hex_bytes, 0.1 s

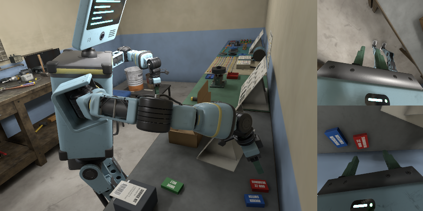R 321 564 622, 41 91 2, 10 -6 99, 71. L -58 520 1307, 0 100 1, 20 1 -98, 30. Base. Camera 1548, -4 42 91, 100 9 0

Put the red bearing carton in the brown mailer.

81A7DB88E8527FB82F5AC800800800800800800BA7800800800
